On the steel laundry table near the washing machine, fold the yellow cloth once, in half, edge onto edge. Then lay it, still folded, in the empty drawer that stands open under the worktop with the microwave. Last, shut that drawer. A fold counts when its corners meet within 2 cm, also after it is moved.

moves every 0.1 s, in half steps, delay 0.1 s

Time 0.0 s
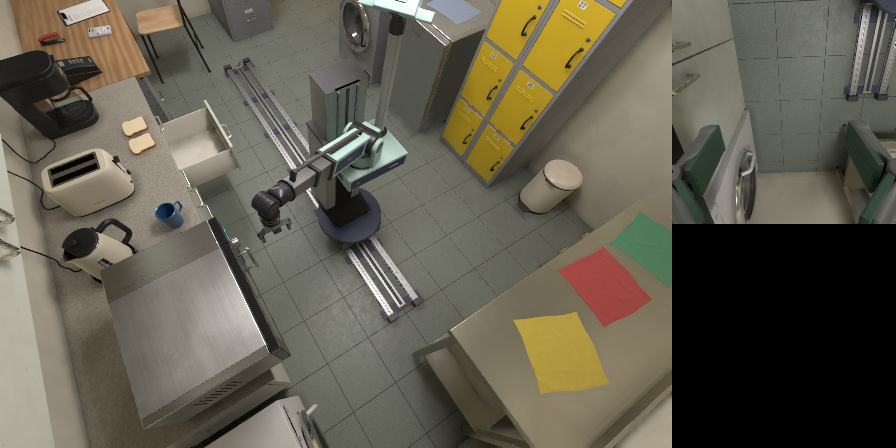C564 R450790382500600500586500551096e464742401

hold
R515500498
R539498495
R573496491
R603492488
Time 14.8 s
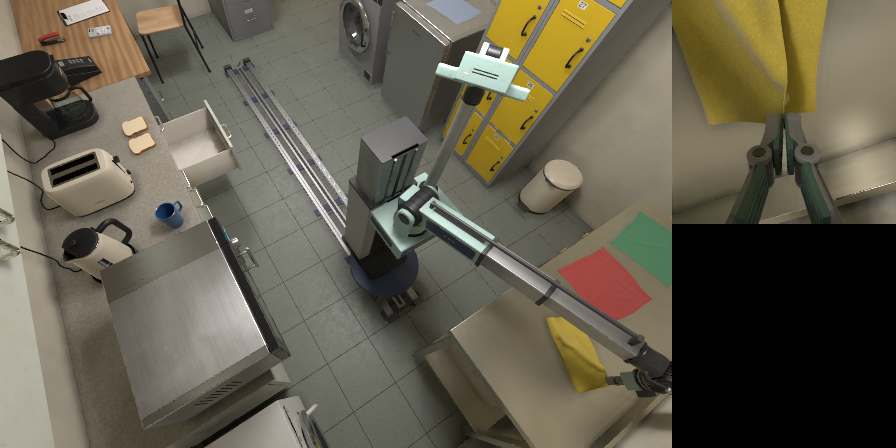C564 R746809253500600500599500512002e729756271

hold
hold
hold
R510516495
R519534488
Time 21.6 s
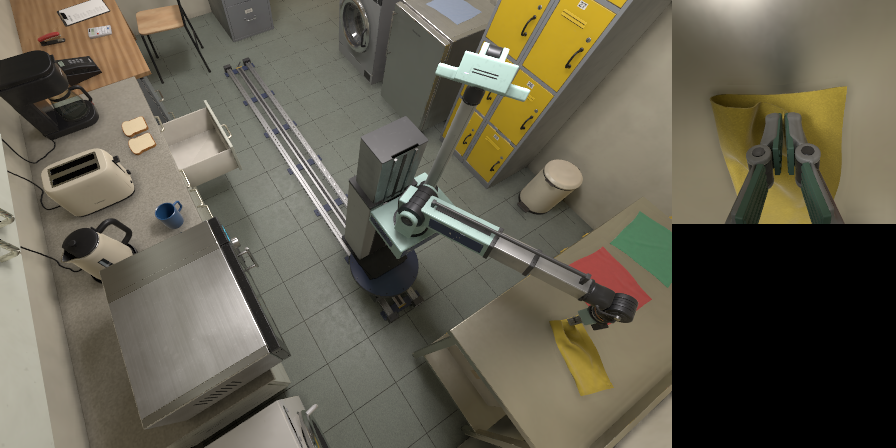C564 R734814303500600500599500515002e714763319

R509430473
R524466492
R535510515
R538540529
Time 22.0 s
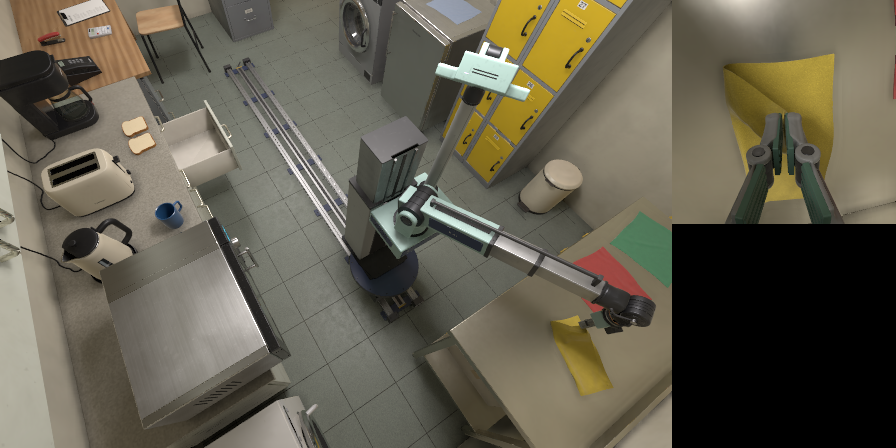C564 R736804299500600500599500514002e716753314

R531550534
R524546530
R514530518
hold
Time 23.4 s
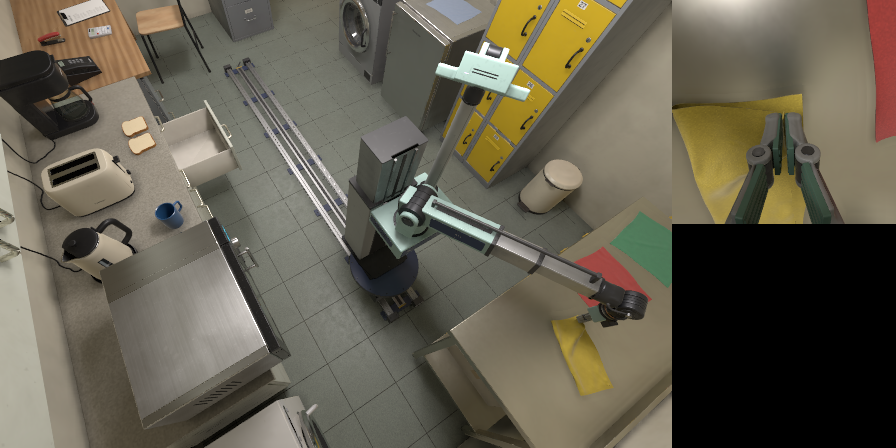C564 R745818307500600500599500514002e724764321

R513522506
hold
hold
R500500500501500499514
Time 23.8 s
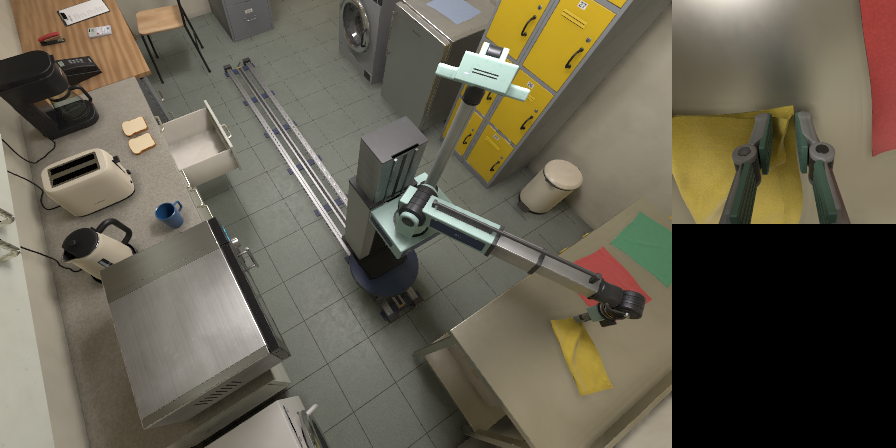C564 R747822308500600499599500514019e727768322

R500500500
hold
hold
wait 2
R500482500
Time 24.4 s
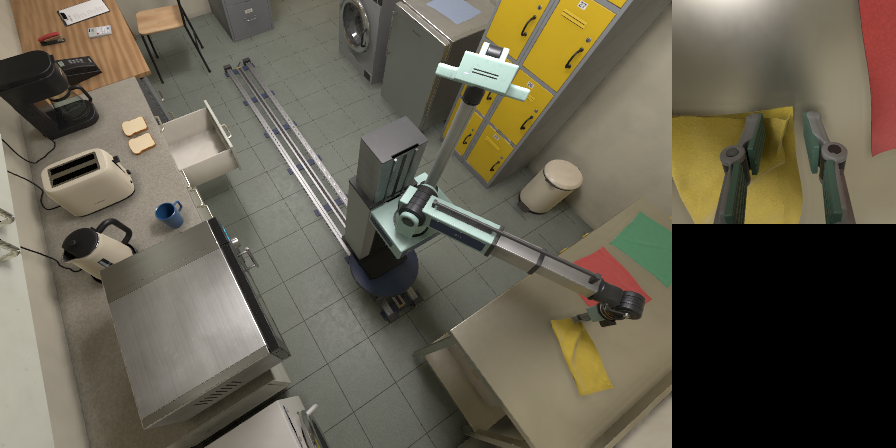C564 R747822308501600500599499514034e726768322

R499464501500496500500
R497454500500482500500
R493458499500468500500
R489466498499458501500
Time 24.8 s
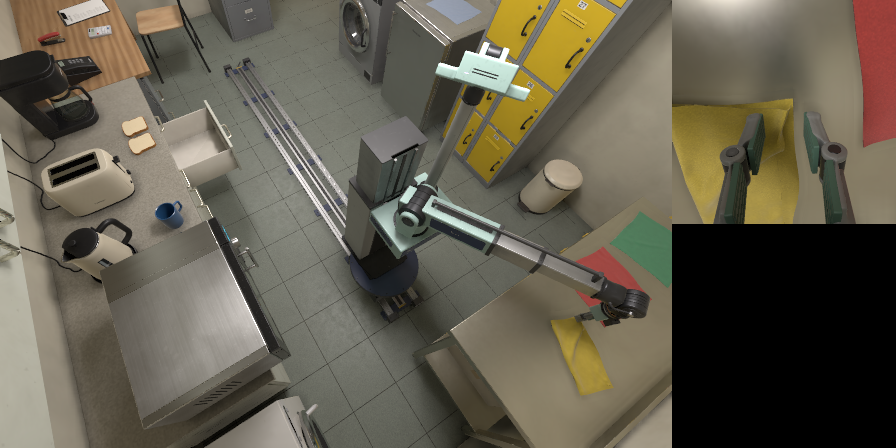C564 R747816308501600500598499519034e726764322

R486472498499454501500
R489480498500452500500
R489484498500452500500
R489490498500452500500
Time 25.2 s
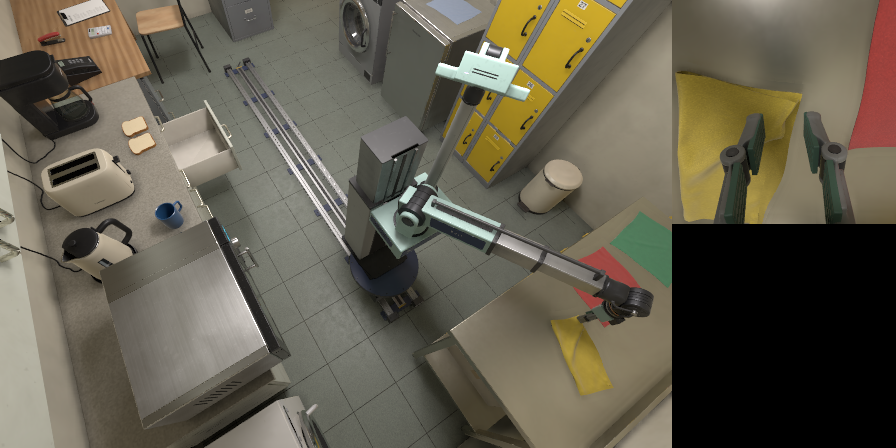C564 R745812307500600500590500544033e725760322

R486492498500452500500
R486494498500452500500
R486494498500452500503
R486494498500452500500
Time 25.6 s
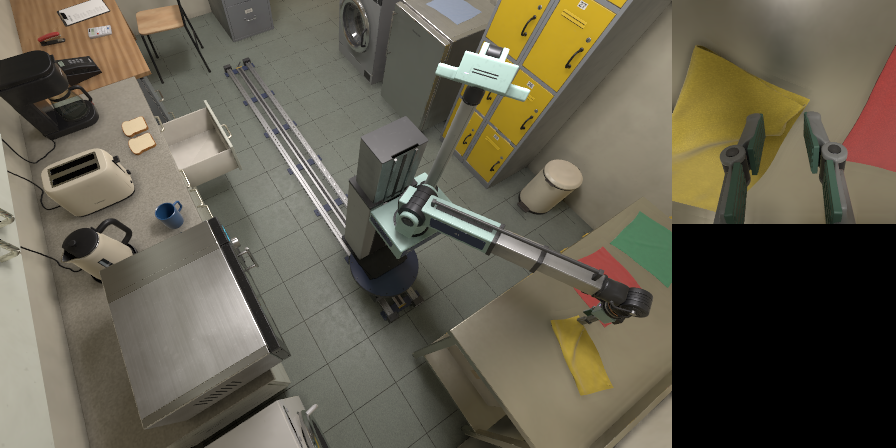C564 R743811307501600500574500568033e722758321

R486494498500450500500
R484494499500450500500
R484494499500450500500
R486494498500452500500
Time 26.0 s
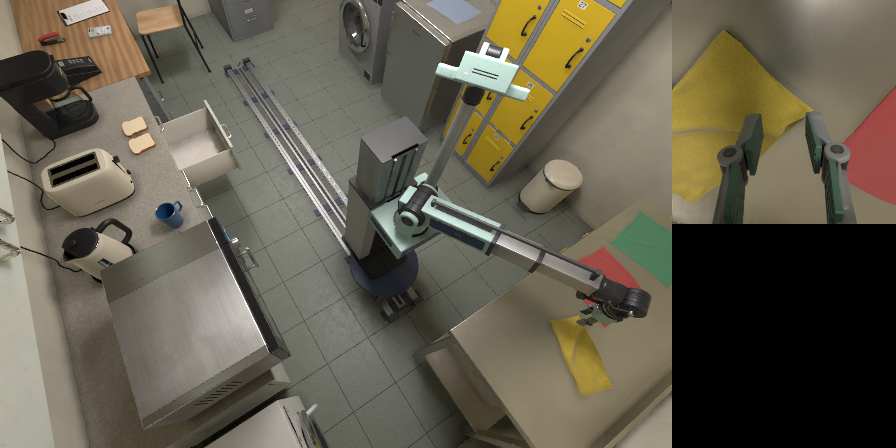C564 R740810307501600500551500586036e720758321

R486494498499452501500
R486494498499452501500
R486494498500452500500
R486494498500452500500
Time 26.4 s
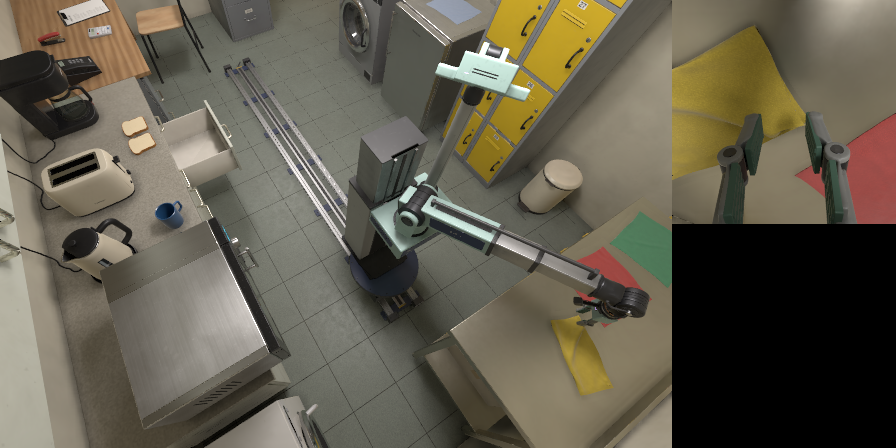C564 R738809306500600500525500597036e718757321

R486494498500452500500
R486494498500452500500
R486494498500454500500
R489496498500466500500
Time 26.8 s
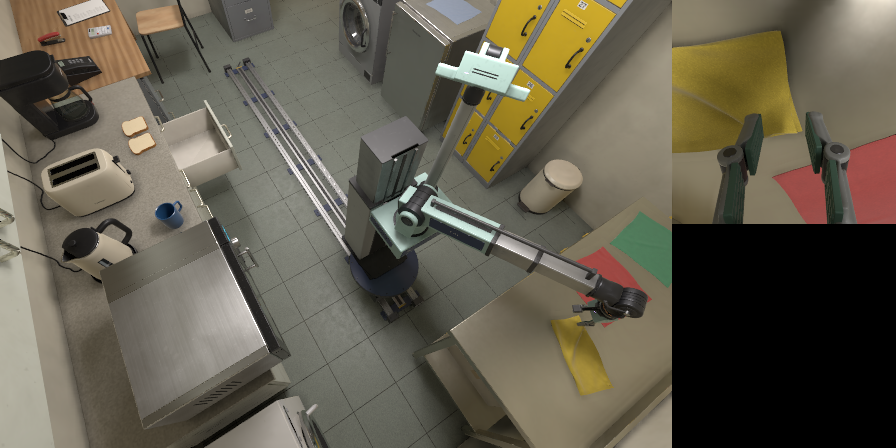C564 R735808306500600500497500600036e716756321

hold
hold
hold
hold
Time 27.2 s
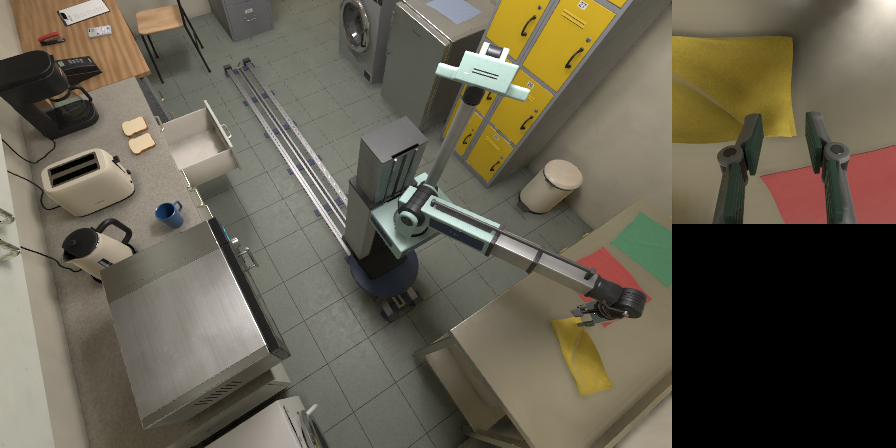C564 R734807306500600500486500599036e714755321

R501522499
R501544496
R501564493500502500500
R501568493
R501558496
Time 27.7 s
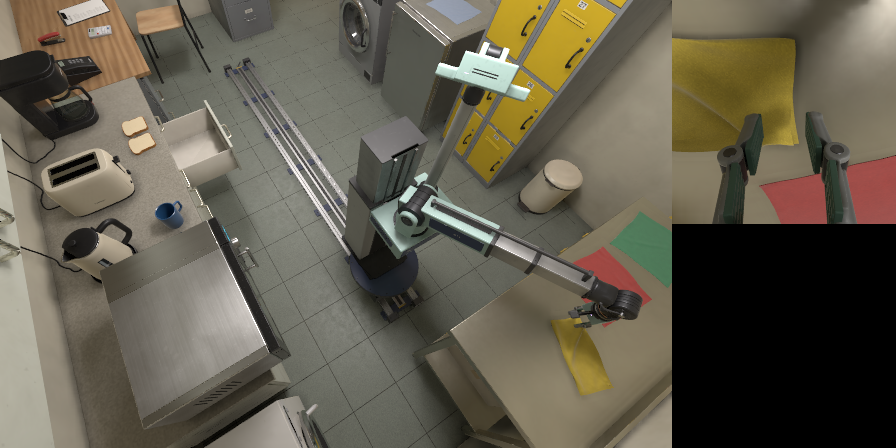C564 R734813305500600500486500599036e715760320

R500544497
R499534499
R499528499500500500492
R501518496
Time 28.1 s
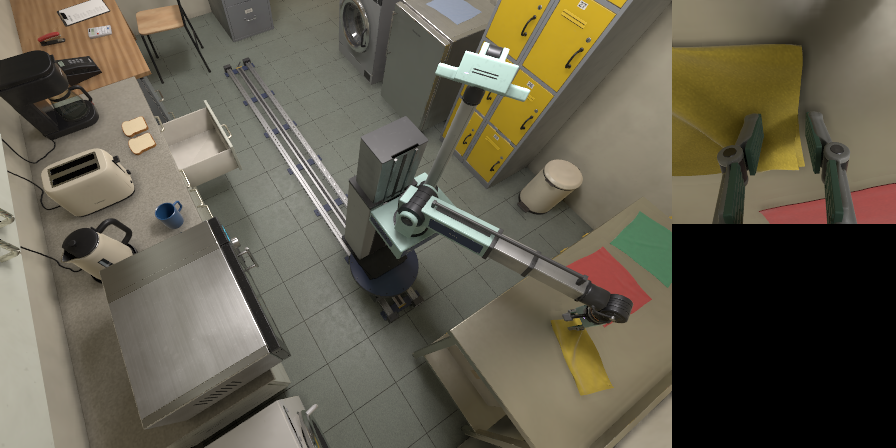C564 R734821305500600500487500599037e714768320

R503510494500500500482
R502504491
R502506491501500501491
R501506490
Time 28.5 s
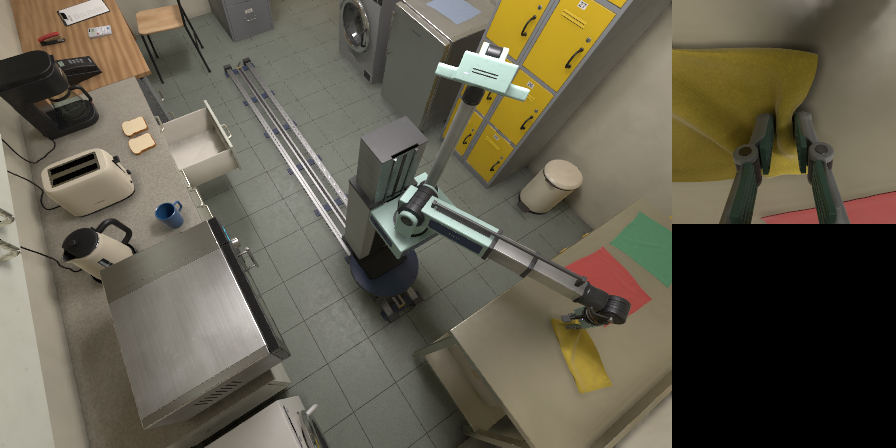C564 R734823304500600500487500599018e715769319

R502506491501500501495
R501506490500500500495
R501506490
hold
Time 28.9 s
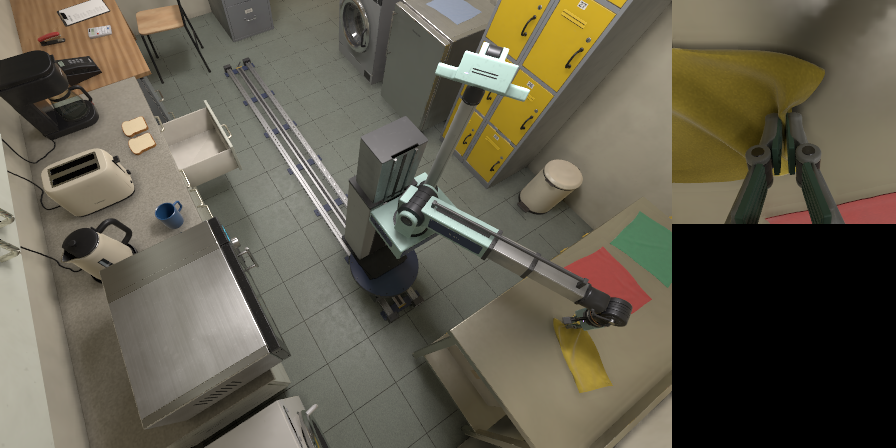C564 R735823302500600500487500599003e715769317

hold
hold
hold
R500486497
R501464493
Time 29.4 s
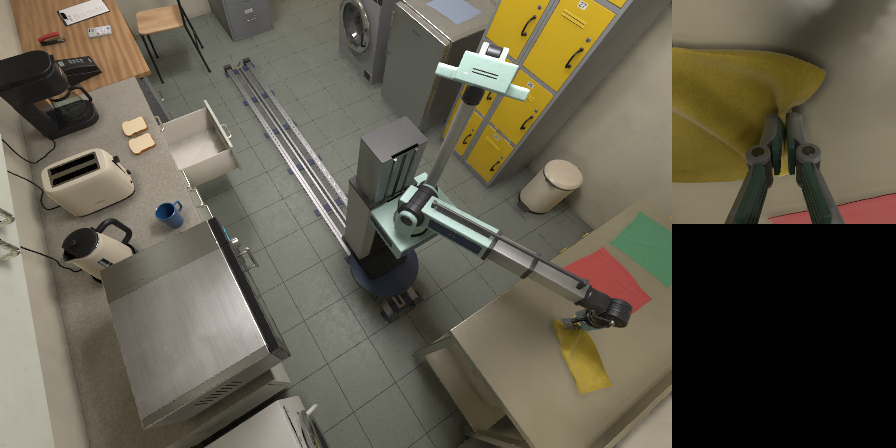C564 R735823301500600500487500599003e715769317

R502434486
R503412476
R504394463
R505382456
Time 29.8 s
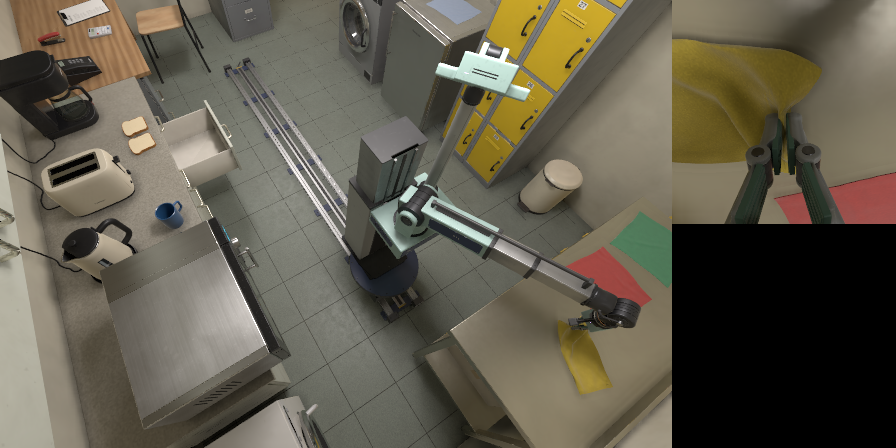C564 R735814299500600500487500599003e716762315

R505370459500502500500
R506364467499504499500
R503362479496510496500
R502362489493518493500
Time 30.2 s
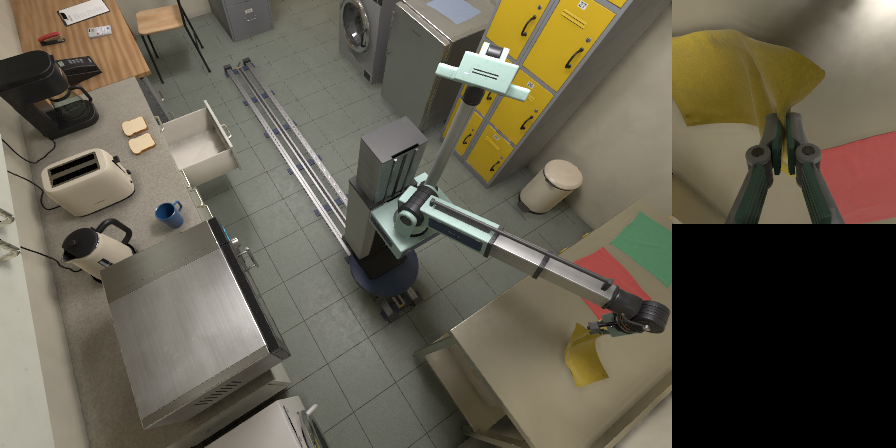C564 R736794293500600500488500599003e717743308

R497362500491522492500
R489364506492524490500
R461380516492524490500
R430402523492526490500
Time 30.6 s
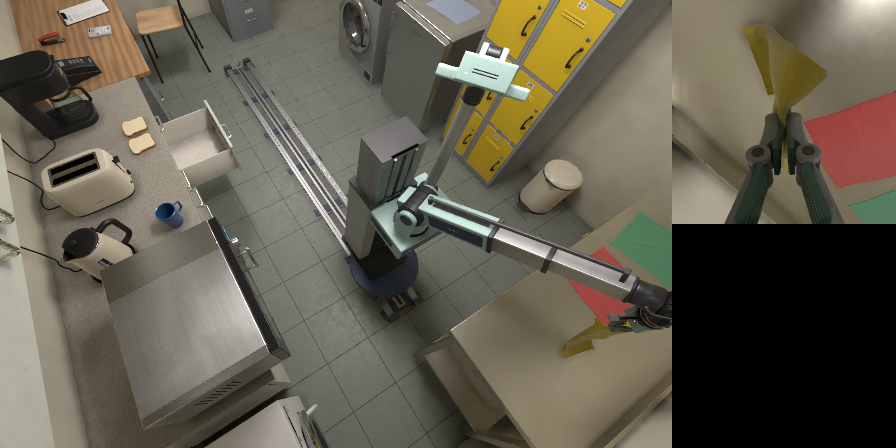C564 R736770292504600495499505600003e715723310

R398436532491524492500
R378466535491524492500
R370484536491522492500
R366492535493520493500
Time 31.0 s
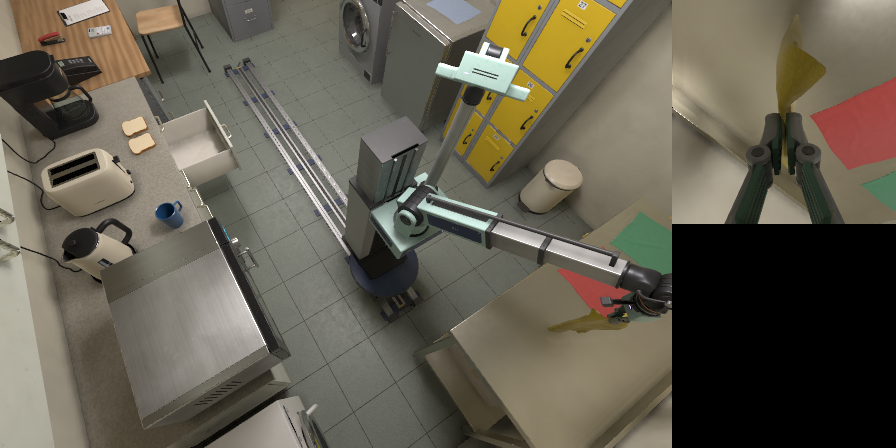C564 R721757296509599489513509599003e700712317

R366492535493520493500
R366492535493520493500
R366494535493520493500
R366494535493520493500
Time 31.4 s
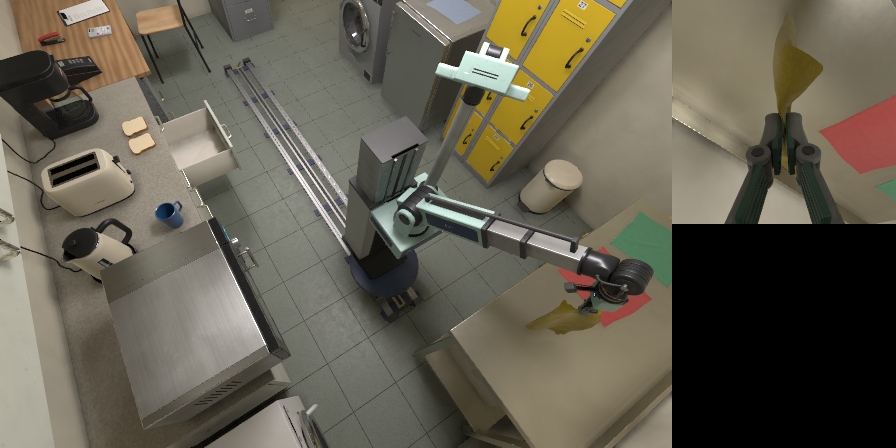C564 R699755302512598484526513596003e677713327

R374494534493518493500
R387494529494516495500
R412494522496514496500
R437498516497510497500
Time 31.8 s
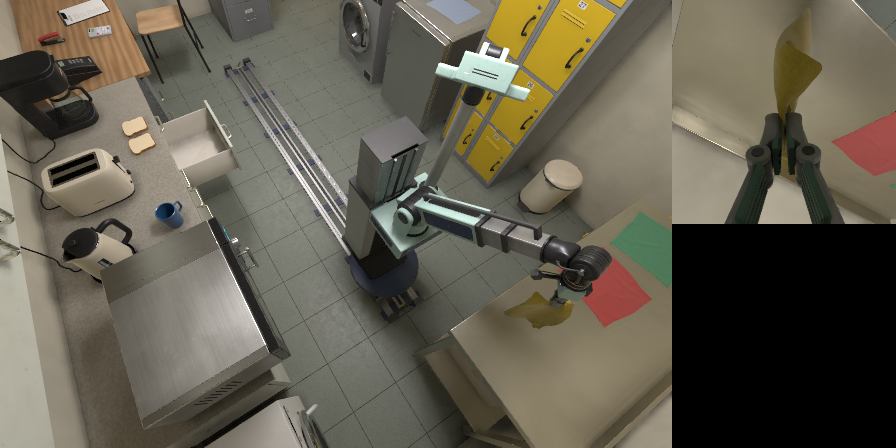C564 R677754308514597478536516592003e656714336

R464498510
hold
hold
hold
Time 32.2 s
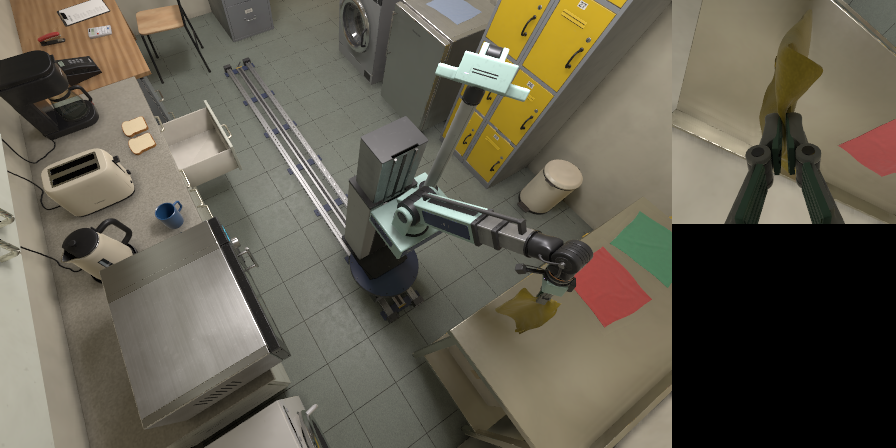C564 R669754310515596476540516590003e649715339

hold
hold
hold
hold
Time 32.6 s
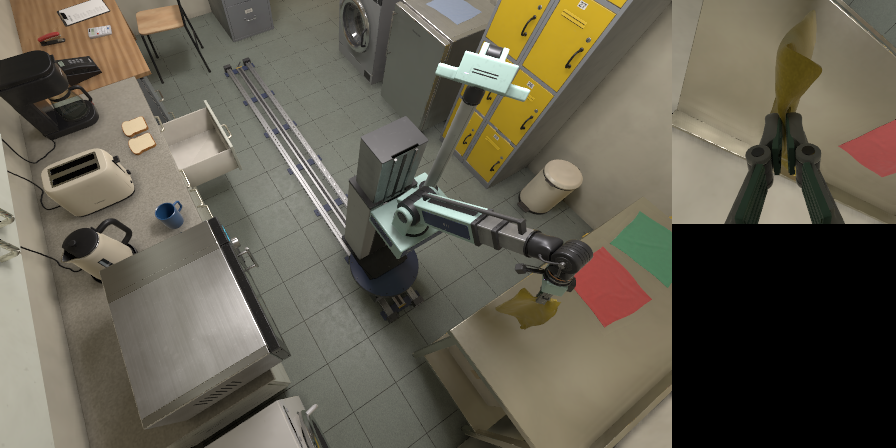C564 R669754310514596476540516590003e649715339

hold
B499500499
B498500496
B497500491
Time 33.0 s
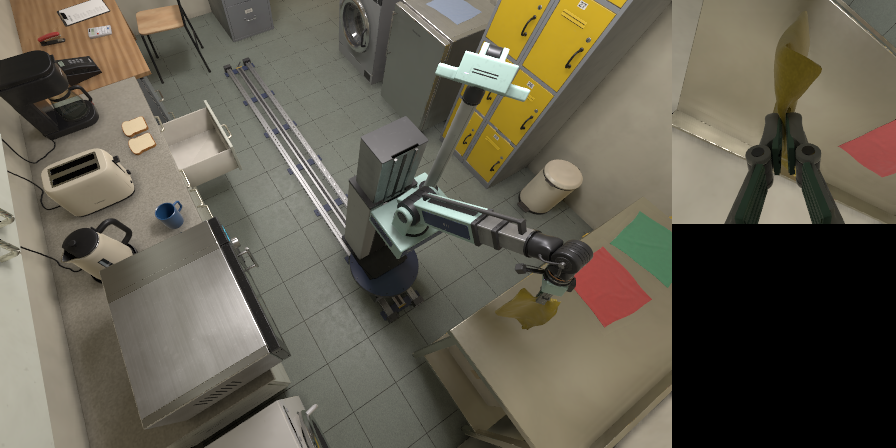C564 R669754310514596476540516590003e649715339

B495500485
B492500480
B490500475
B488499470
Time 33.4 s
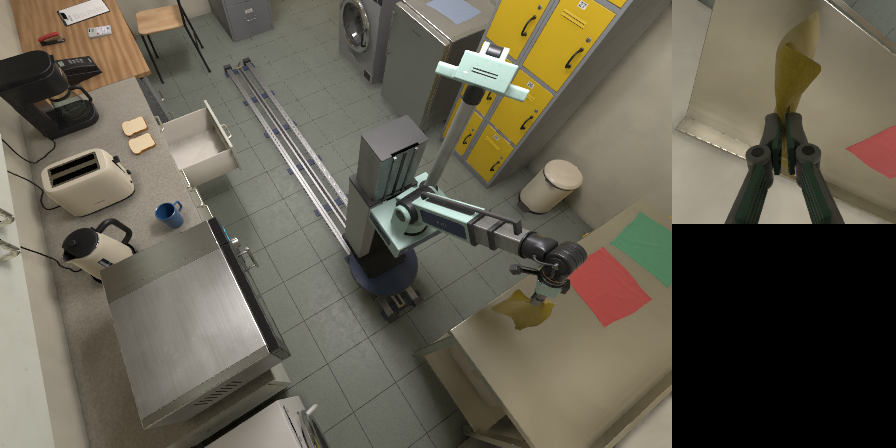C564 R663754309513596476544516588003e644715339

B485499465
B482499460
B480497456
R499500499 B477496452
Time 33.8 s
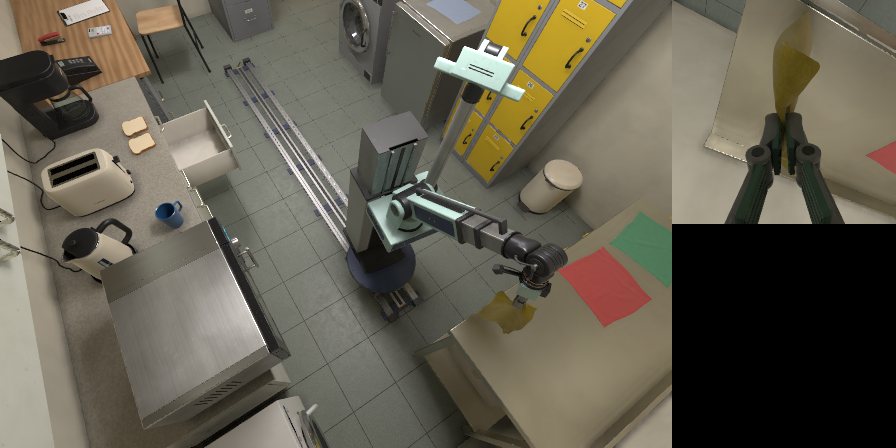C564 R647754307511596474553516583003e632715339

B473496447
B470494443
B467491439
B464488435
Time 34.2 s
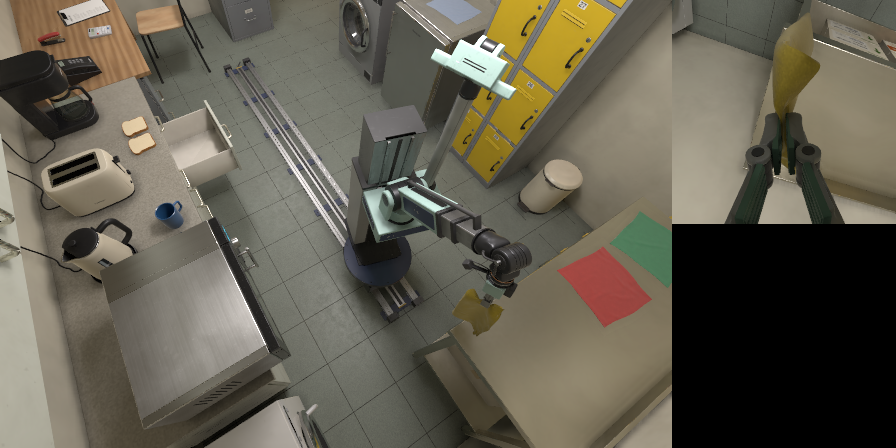C564 R621754308507596473565516574003e610715342

B461485432
B458483429
B455479426
B453474423
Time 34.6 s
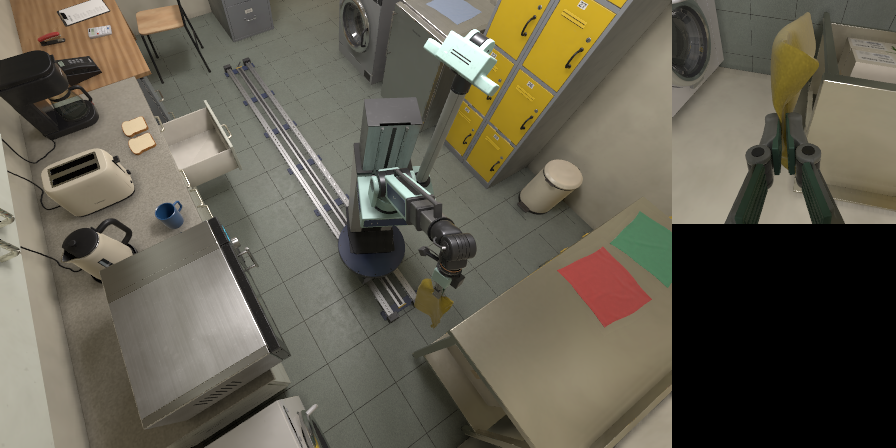C564 R584754316501596472579516559003e580715352

B452469421
B452465419
B451461417
B452456416
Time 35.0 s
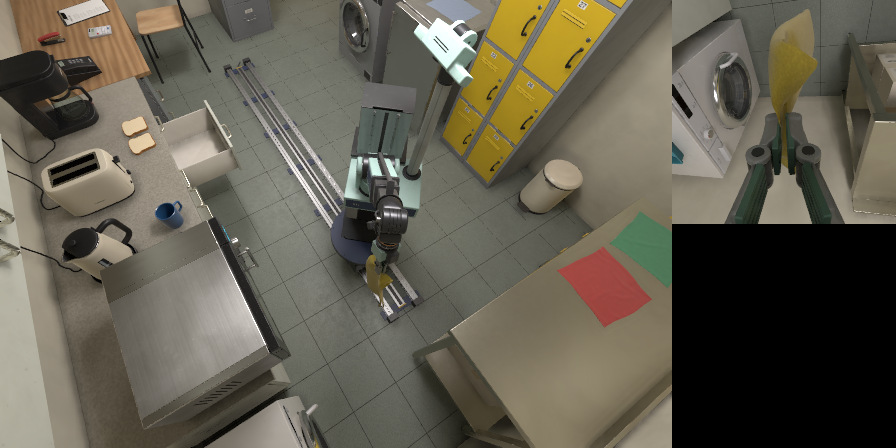C564 R537754337495596473591516539003e542715372

B454451415
B456447414
B458443413
B462441413
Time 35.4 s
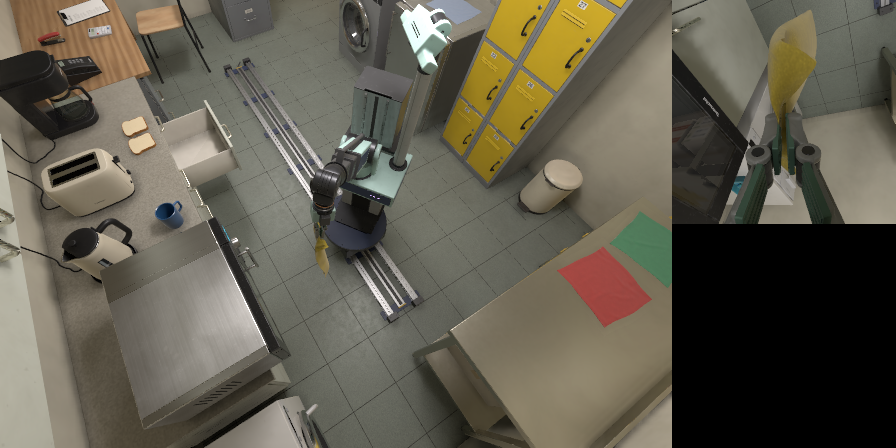C564 R487754371488596475598516515003e501715404

B466439413
B471437414
B476436415
B480436415
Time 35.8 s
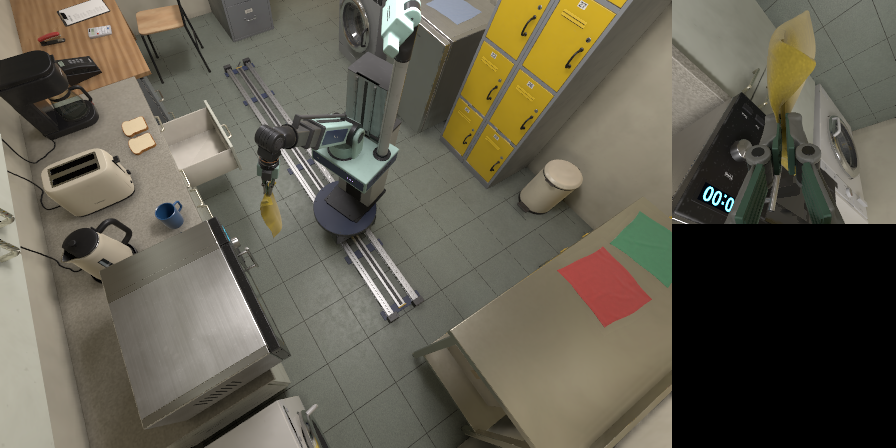C564 R439754415482596479598516489003e461715443

B484437417
B489439419
B494442421
B497445422
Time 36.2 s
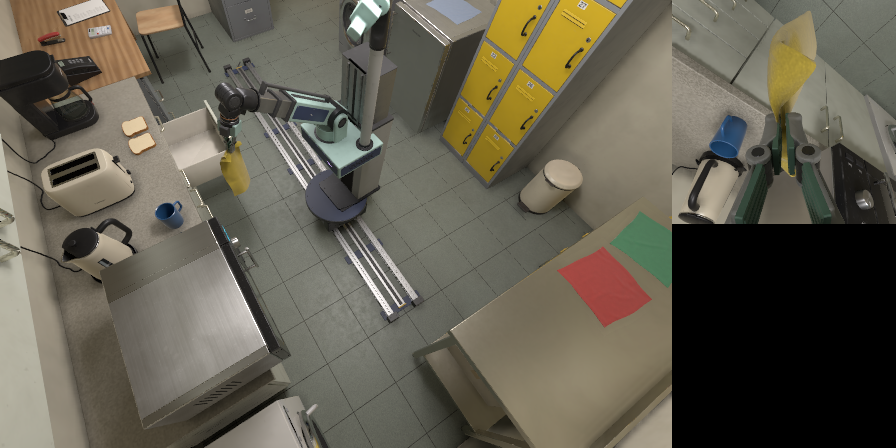C564 R399754464477596484592516465003e427715486

B500448425
B503452428
B506456432
B508460435
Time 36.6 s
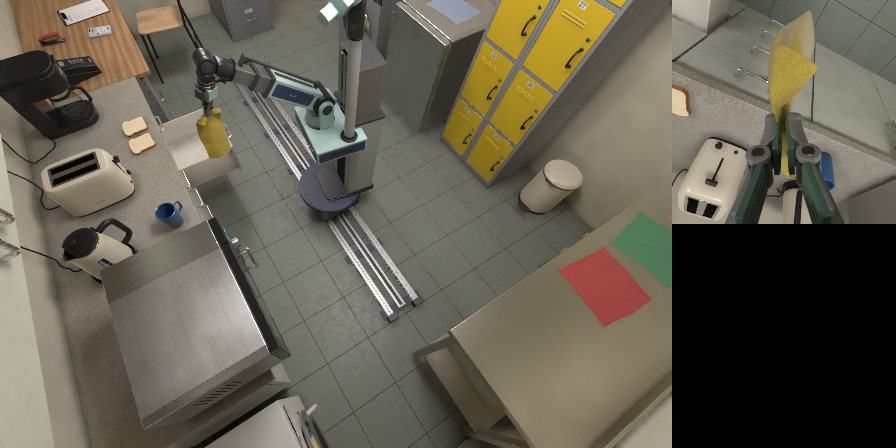C564 R370754511474596490582516445003e402715526

B508464438
B508468442
B509472446
B510476451
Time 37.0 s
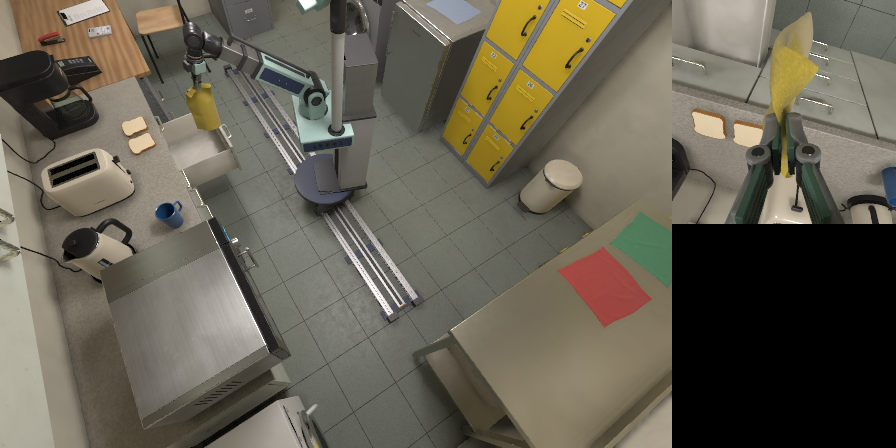C564 R352754550473596495570516430003e387715559

B509479455
B508482459
B508486464
B507488469
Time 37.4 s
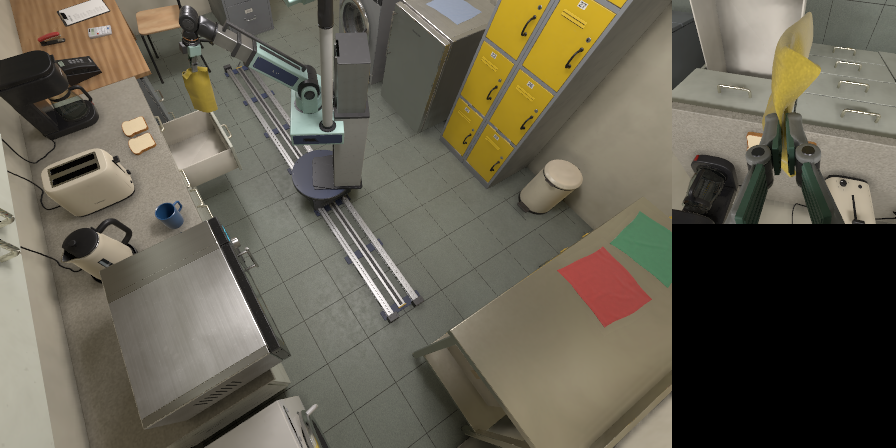C564 R343754578472596499559516421003e378715582

B505490474
B505492479
B504495485
B502497490
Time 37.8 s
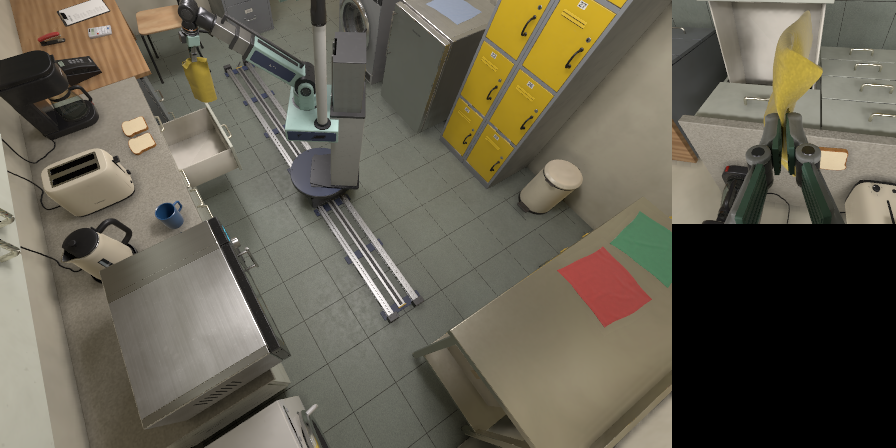C564 R340754594472596501553516417003e375715595

B501498495
hold
hold
hold
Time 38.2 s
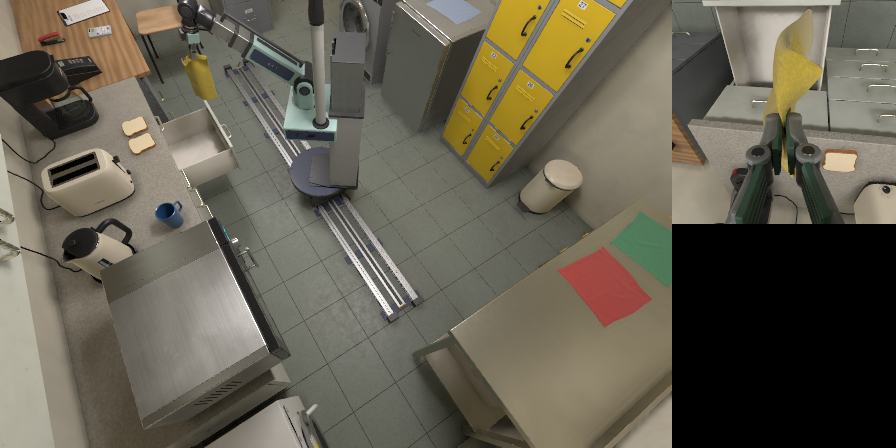C564 R339754598472596502551516416003e374715598

hold
hold
hold
hold
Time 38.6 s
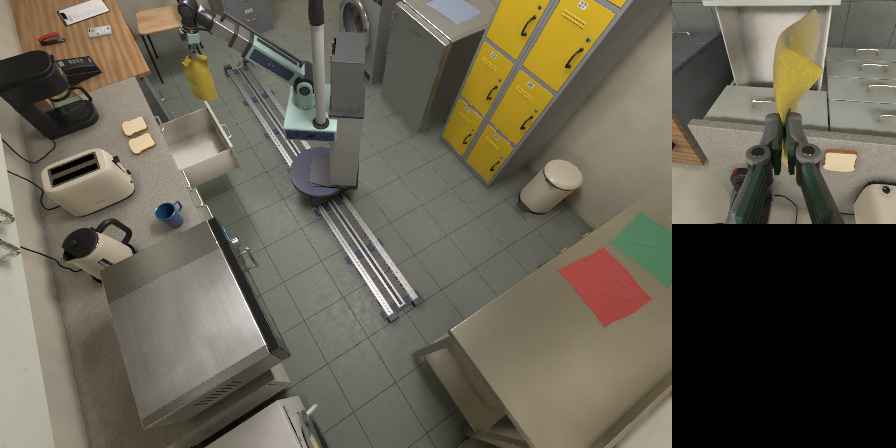C564 R339754598472596502551516416003e374715598

hold
hold
hold
hold
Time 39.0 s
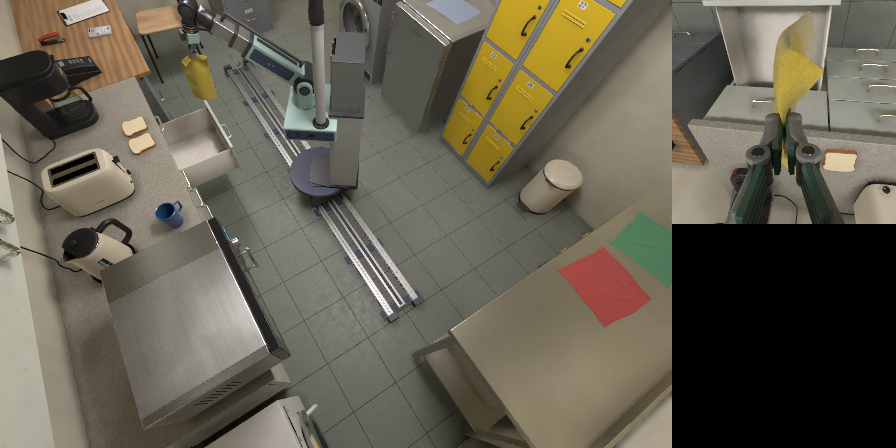C564 R339754598472596502551516416003e374715598

hold
hold
hold
hold
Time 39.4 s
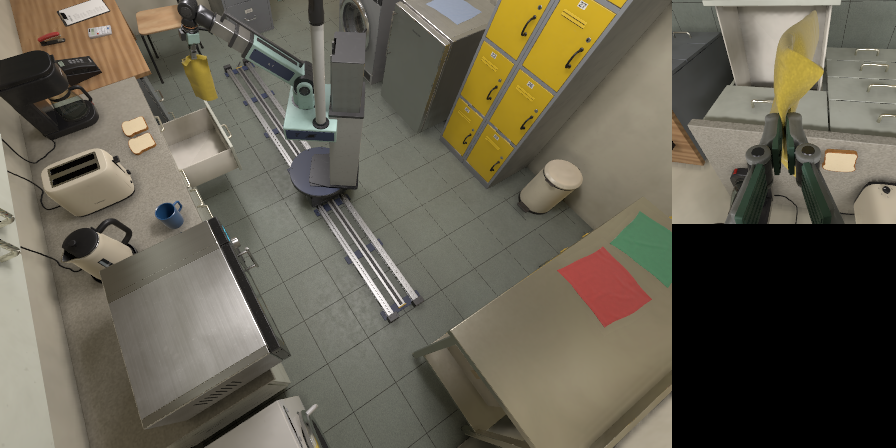C564 R339754598472596502551516416003e374715598

hold
hold
hold
hold
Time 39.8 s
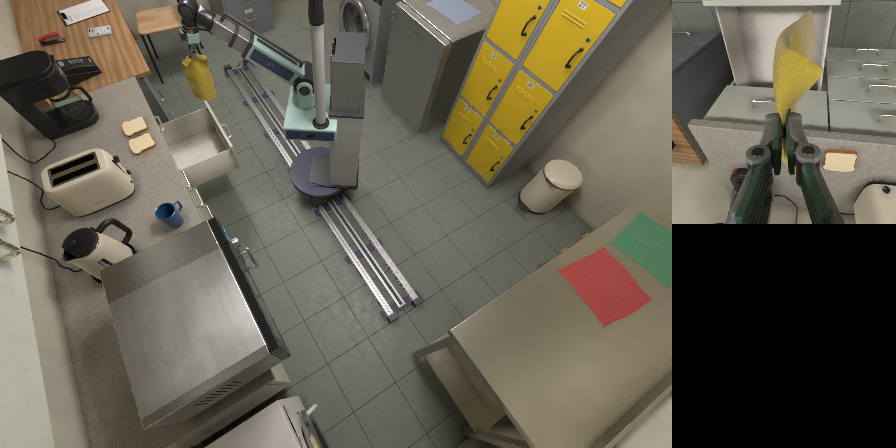C564 R339754598472596502551516416003e374715598

R486514506
R469532513500500497500
R447556522500500494500
R429574530500502492500
